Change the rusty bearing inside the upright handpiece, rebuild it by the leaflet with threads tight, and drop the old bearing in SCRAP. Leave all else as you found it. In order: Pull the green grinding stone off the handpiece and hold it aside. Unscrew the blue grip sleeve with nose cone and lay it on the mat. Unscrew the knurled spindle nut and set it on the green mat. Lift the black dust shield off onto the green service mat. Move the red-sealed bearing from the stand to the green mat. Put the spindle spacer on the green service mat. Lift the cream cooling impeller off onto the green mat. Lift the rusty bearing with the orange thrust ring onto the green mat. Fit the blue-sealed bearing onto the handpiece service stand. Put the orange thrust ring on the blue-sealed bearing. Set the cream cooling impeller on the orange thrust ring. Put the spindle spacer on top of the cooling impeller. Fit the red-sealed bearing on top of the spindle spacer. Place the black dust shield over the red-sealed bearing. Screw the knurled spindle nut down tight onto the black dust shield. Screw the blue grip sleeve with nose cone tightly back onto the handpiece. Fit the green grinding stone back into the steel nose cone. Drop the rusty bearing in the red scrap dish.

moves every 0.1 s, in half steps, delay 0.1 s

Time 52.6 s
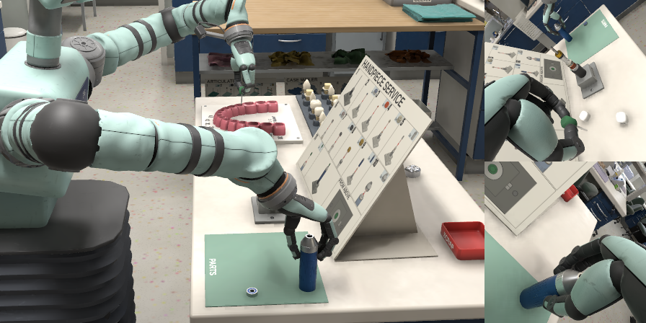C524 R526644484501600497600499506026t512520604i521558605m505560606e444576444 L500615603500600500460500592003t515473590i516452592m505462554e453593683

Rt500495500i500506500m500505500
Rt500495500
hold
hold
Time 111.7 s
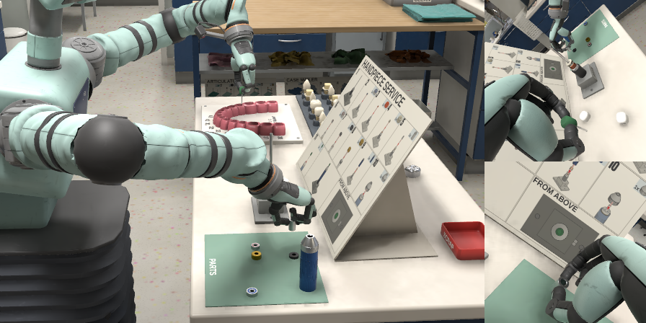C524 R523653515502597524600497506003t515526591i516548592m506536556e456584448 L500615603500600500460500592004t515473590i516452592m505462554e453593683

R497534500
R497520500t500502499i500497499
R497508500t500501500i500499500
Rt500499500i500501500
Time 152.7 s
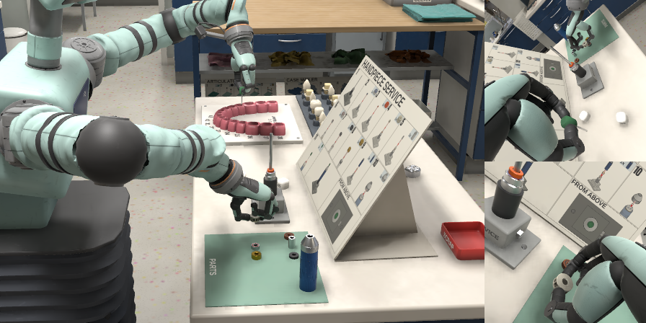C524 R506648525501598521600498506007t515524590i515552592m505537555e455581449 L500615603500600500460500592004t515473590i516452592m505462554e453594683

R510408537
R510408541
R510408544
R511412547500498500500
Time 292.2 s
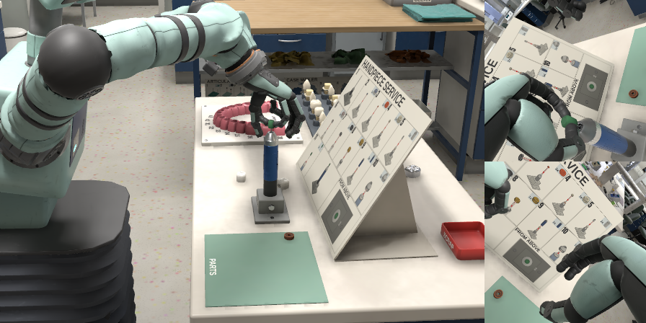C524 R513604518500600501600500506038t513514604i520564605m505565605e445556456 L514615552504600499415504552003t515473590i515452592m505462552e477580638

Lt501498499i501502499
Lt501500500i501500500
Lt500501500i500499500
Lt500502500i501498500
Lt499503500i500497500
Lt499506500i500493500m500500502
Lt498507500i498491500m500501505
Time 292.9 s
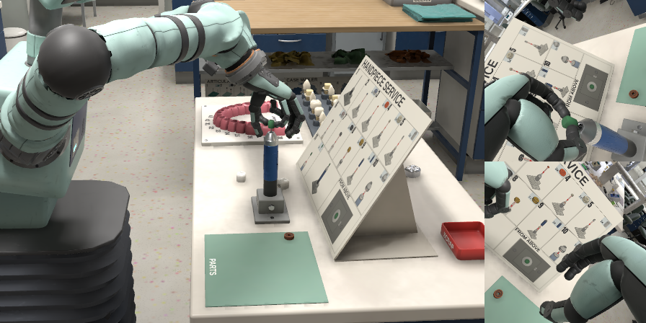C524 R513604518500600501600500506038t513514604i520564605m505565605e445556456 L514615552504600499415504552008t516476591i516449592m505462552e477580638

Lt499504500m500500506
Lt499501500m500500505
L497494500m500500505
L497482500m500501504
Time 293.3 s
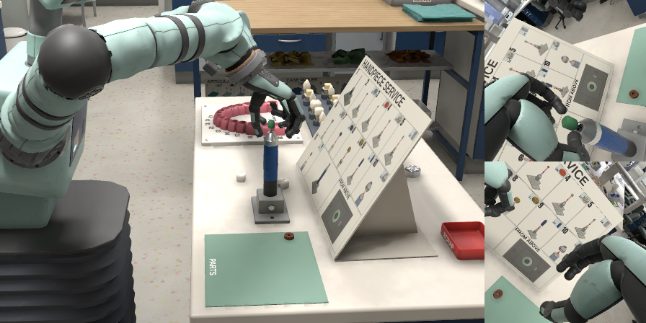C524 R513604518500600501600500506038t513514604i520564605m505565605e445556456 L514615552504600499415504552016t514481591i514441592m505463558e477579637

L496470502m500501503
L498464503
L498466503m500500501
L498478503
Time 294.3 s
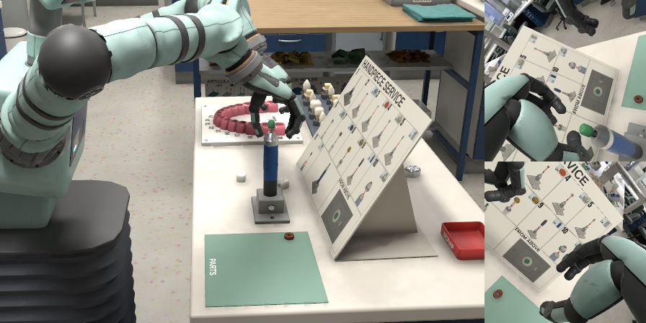C524 R513604518500600501600500506038t513514604i520565605m505564605e445556456 L514608552504600499415504552016t514481591i514441592m505464562e475575637

Rt500479500i494521499m500473467
Rt501481498i495518497m500482466
Rt500488498i496510497m501491476
Rm501498488
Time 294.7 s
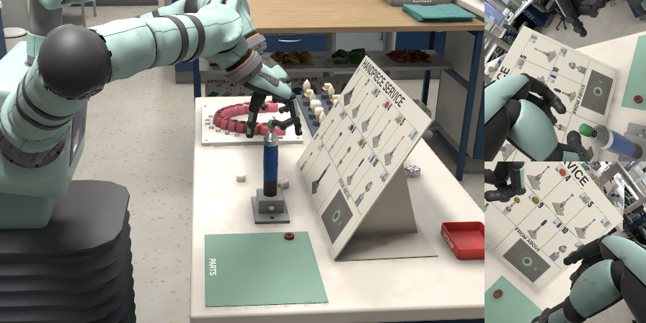C524 R513604518500600501600500506057t513493604i515587605m505538571e445556456 L514608552504600499415504552016t514481591i514441592m505464562e475575637

Rm500499494
hold
Rt500499500
R498500503t500502501i499493502m500500499 L497496505t499502500i499497500
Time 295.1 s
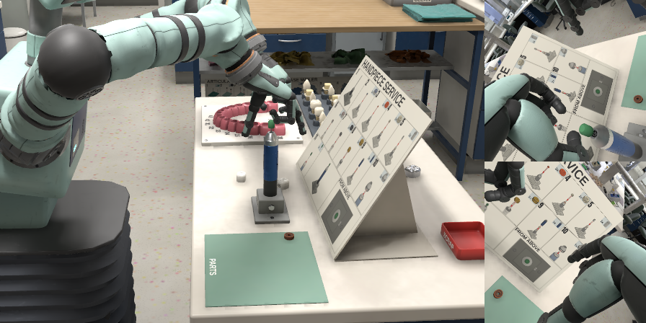C524 R513604518500600501600500506060t512490603i513589604m505536563e445556456 L514608552504600499415504552016t514481591i514441592m505464562e475575637

R500516503t501507501i500487495 L486494517500498500500t499508500i499492499
R504534505504500501500t501511497i500483489 L473492535500494500500t499512502i499487502
R506544509507500500500t500512493i500487487 L460488553500492500500i499490502
R506546509506500499500t500512488i501490491 L451484566500490503500t499506502
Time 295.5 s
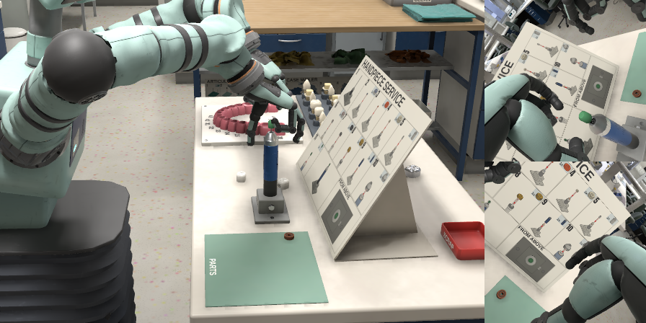C524 R514611519500600504600500506040t513501602i513571595m505536562e447558455 L509606559504600499413504549031t513491592i513430593m505464562e473573644

R507546507506500499500t500511488i501490496 L443482573500490503500
R507548507507500500500t500511492i500497499 L441482576500488503500
R507548507508500499500t500510496i500496500 L441484576500488503500
R505546506507500497500t500501500i501496500 L442484574500488503500
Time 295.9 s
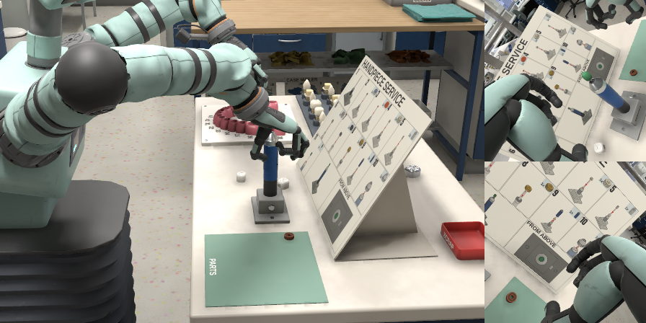C524 R516622521500600509600499506024t513514591i513564592m505536562e451562455 L497603575503600499409503541034t512493593i513429594m505464562e464568659

R507546505506500499500t500501500i501493499m500500498e520514507 L442482574502488504500
R508548506506500499500t500502500i500499500m500501500e521514508 L441482576502488504500
R507548507507500500500t500500499i499500500 L443482573502490504500
R505548506507500500500t500502499i500499500m501500500 L447482568500490503500
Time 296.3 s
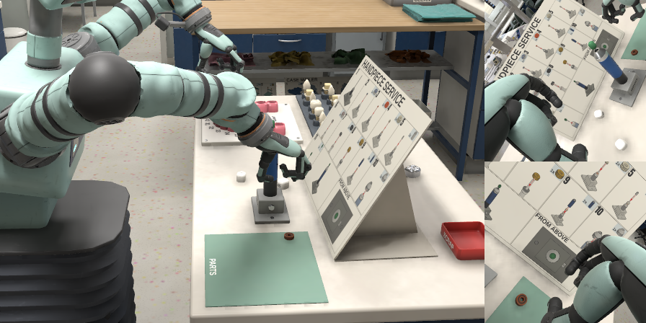C524 R518633522500599513600499506020t513516591i514560591m505537562e455566456 L485600591502600499406502533034t512493593i513429594m505464562e450565673

R507546505506500499500t501502500i500501500m500500501 L456486555500490503500
R508546506506500499500 L466488540
R509548504508500499500 L482492522502496501500
R508548503508500499500 L493496507502498501500
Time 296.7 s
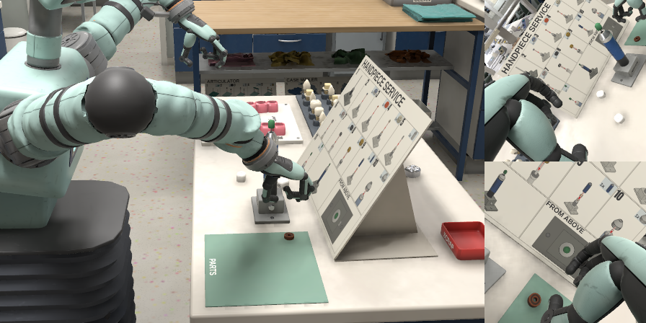C524 R520644523500598518600498506019t514517591i514561591m505537563e459571456 L478598600501600499404501528034t512493593i513429594m505464562e441564680

R505548503
R503548502503500500500
R500544503
R499536502
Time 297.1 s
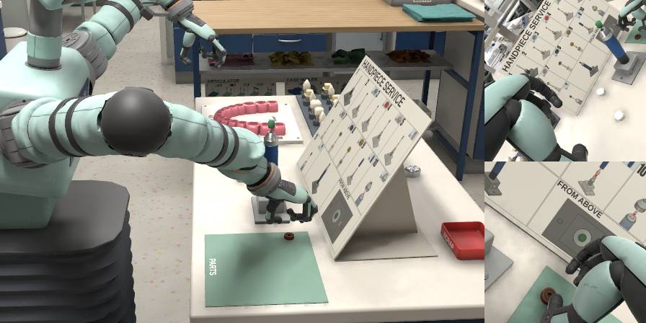C524 R522656524500598521600498506019t514518591i514561591m505537563e464578457 L478598600500600500404500528034t512493593i513429594m505464562e441564680

R497520500
hold
hold
hold
hold
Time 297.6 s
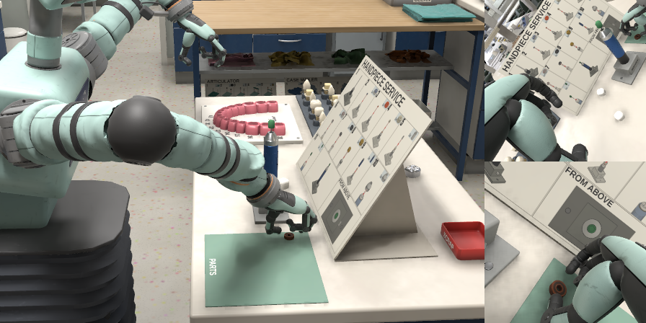C524 R522659524501598521600498506019t514518591i514561591m505537563e464580457 L478598600500600500404500528034t512493593i513429594m505464562e441564680

hold
R501496498 L498498499
hold
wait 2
R497504500
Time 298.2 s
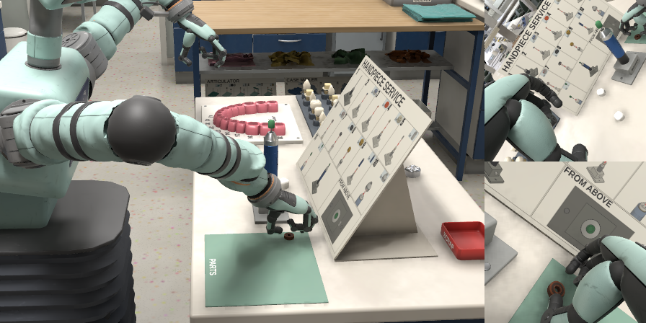C524 R522658524501598521600498506019t514518591i514561591m505537563e464580457 L478599600500600500404500528034t512493593i513429594m505464562e441564680

R497512500e508506506
R497512500e509502509
R497510500e507504505
hold
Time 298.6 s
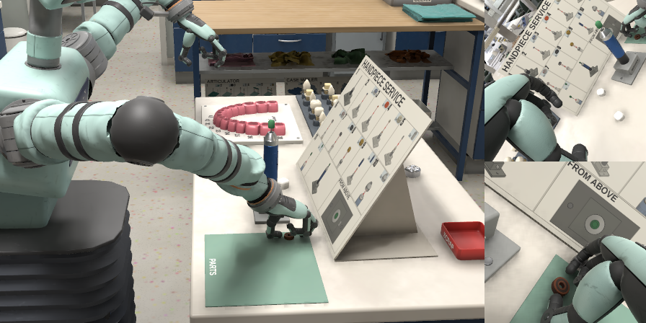C524 R522661524501598521600498506019t514518590i514561591m505537563e466580458 L478599600500600500404500528034t512493593i513429594m505464562e441564680

hold
Rt500502500i500497500
Rt500504500i501495500
hold
Rt500504500i501495500
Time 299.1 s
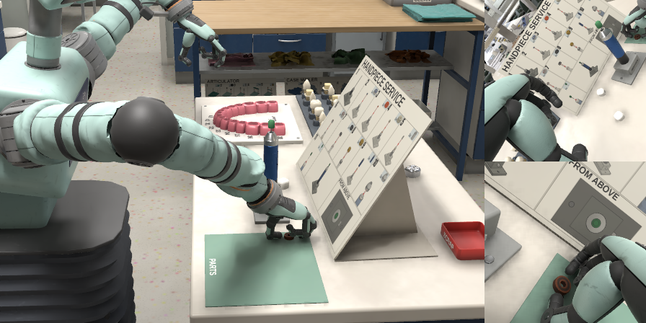C524 R522661524500598521600498506016t514519590i514558591m505537563e466581458 L478598600500600500404500528034t512493593i513429594m505464562e441564680

Ri500495500
R500500500t500503500i500495500
Rt500504500i500495500
Ri500495500
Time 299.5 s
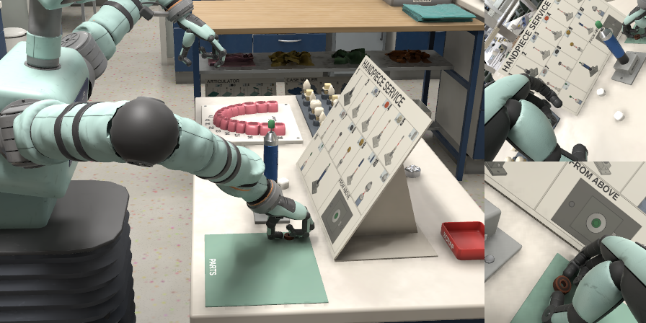C524 R522661524500598521600498506011t514521590i515553592m505537563e466581458 L478598600500600500404500528034t512493593i513429594m505464562e441564680

Rt500505500i501495500
Rt500501500i500499499m500500499
Rt500503499i501497498m500500497
hold
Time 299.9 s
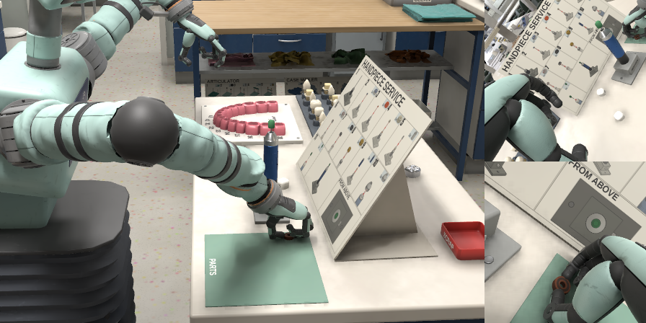C524 R522661524501598521600498506009t515523590i515551592m505537562e466581458 L478599600500600500404500528034t512493593i513429594m505464562e441564680

Rt500504499i501495498m500500497
Rm500500497
hold
hold
R500490500m500500497
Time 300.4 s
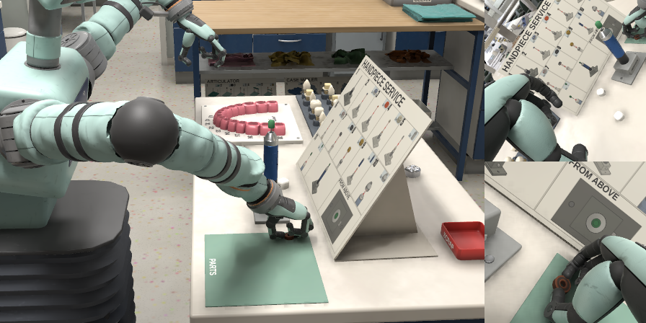C524 R522661524501598521600498506008t515524590i515551592m505537558e466581458 L478598600500600500404500528034t512493593i513429594m505464562e441564680

R500478500
R497460500t500502499
R495444494t499501499i500496498
R486444465501502498500m500500501
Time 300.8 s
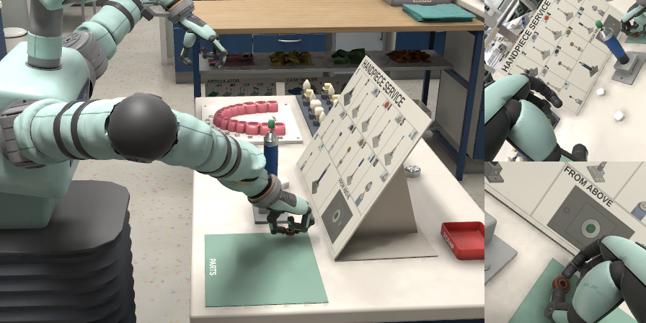C524 R522656524501598521600498506008t515524591i515551592m505537555e463576457 L478599600500600500404500528034t512493593i513429594m505464562e441564680

R476454434504504498500t500501499
R472470411505504496500
R469480402505504496500
R466486400505504496500m500500501
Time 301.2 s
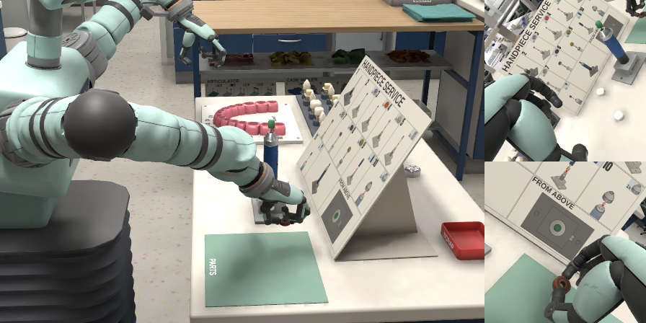C524 R517647508504597524600495503008t515524591i515551592m505537556e444576444 L478598600500600500404500528034t512493593i513429594m505464562e441564680

R466486400505504496500t500502499i501495498
R468486401505504496500m500500499
R468484401504504498500t499503499
R468484403504502498500
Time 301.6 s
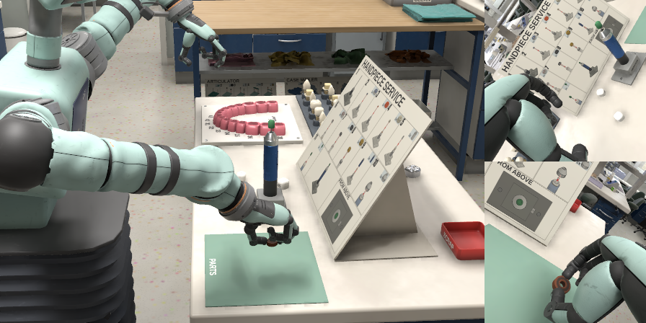C524 R510645486507596528600492500008t515524591i515551592m505537556e422581435 L478598600500600500404500528034t512493593i513429594m505464562e441564680

R470486407505502496500m500500499
R474488423e439524493
R482490443501502498500
R489494470
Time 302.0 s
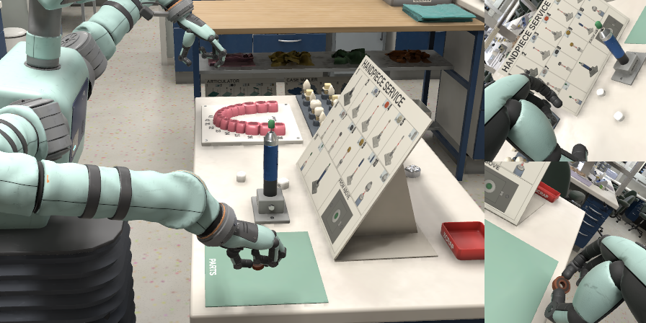C524 R505642467510594531599490498008t514524591i515551592m505537555e407586434 L478598600500600500404500528034t512493593i513429594m505464562e441564680

R496496492
Rt500501499i500496498
Rm500500501
Ri501496498m500500502
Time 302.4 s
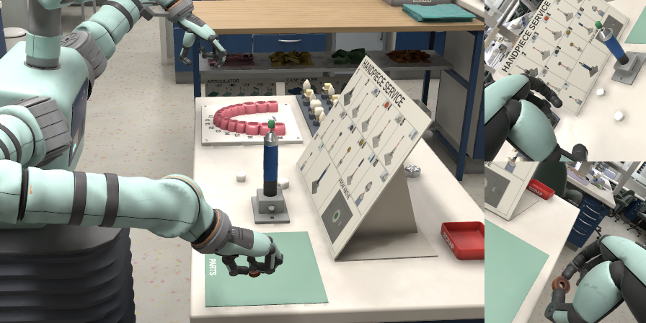C524 R504642465510594531599490497008t514524591i515551592m505537555e407587434 L478599600500600500404500528034t512493593i513429594m505464562e441564680

hold
R496496502
hold
hold
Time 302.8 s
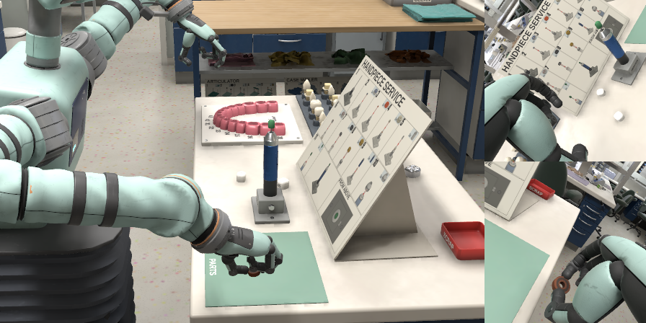C524 R504642465510595531599490497008t514524591i515551592m505537557e407587434 L478598600500600500404500528034t512493593i513429594m505464562e441564680

B500499501
B499495507
B497487519
B496477533
B495467546
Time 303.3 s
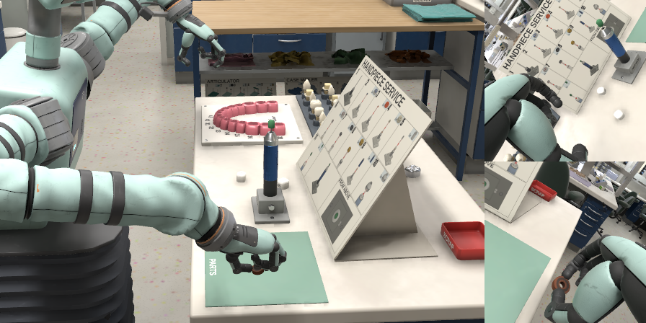C524 R507641467509595531599490501008t514524591i515551592m505537557e413587429 L476599601500600499403500525034t512493593i513429594m505464562e434564677

B494459556
B493454564
R500500497 B492450569
B492448573
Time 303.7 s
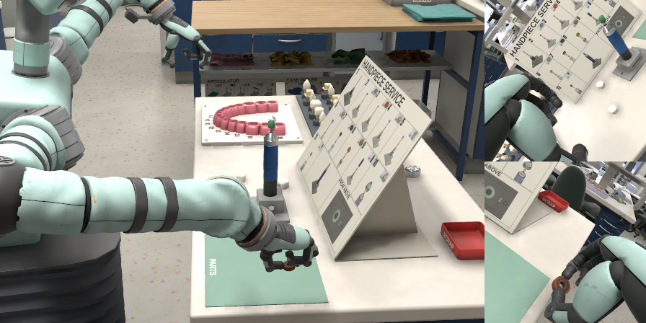C524 R522642470503595533598490519008t514524591i515551592m505537557e438586417 L467598596500600500400500507034t512493593i513429594m505464562e411564664

B493448573
B493450570
B493454564
B494460557
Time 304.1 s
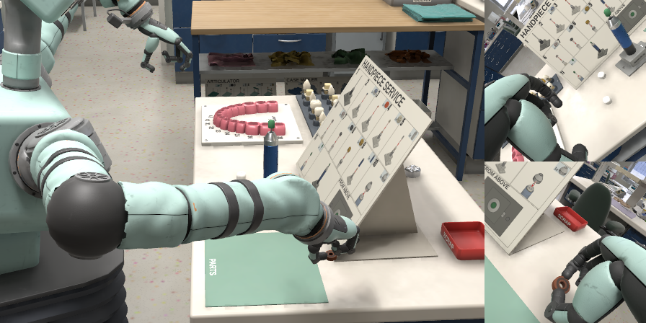C524 R539642478496594532591490540008t514524591i515551592m505537557e467586408 L458598589500600500401500485034t512493593i513429594m505464562e388564644

B495467547
B496475534
B497485521
hold
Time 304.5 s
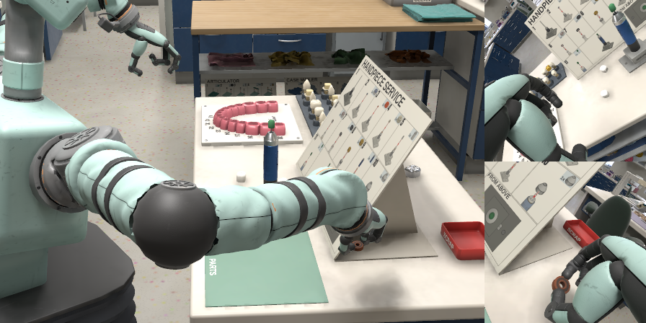C524 R548642485492594532585490551008t514524591i515551592m505537557e483586407 L453598584500600500404500472034t512493593i513429594m505464562e378564632

hold
hold
hold
hold
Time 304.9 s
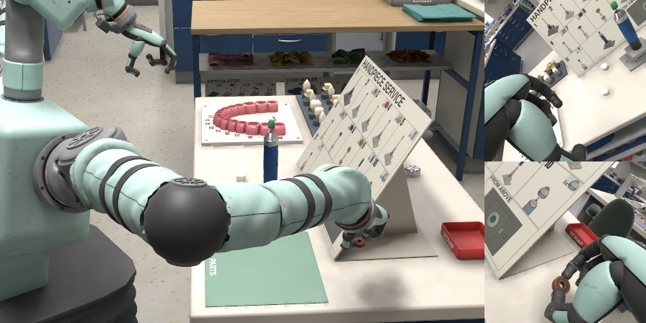C524 R547642487492595531585490552008t514524591i515551592m505537557e483587407 L452599585500600500404500472034t512493593i513429594m505464562e378564632

hold
hold
hold
hold
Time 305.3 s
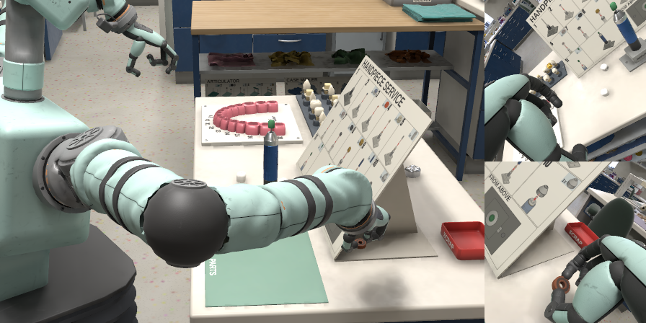C524 R548642486492594532585490552008t514524591i515551592m505537557e483587407 L453598584500600500404500472034t512493593i513429594m505464562e378564632

R492492511504508501500
R493490517510516500500
R525494513512520501500
R565498509512520501500
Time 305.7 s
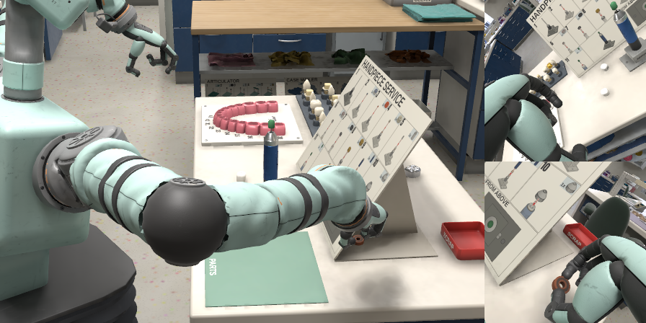C524 R548641488494593537589488544008t514524591i515551592m505537557e484586408 L453598585500600500404500472034t512493593i513429594m505464562e378564632

R590502505513520499500
R602502502513520499500
R603502500510520500500t501502499
R605500501511520498500
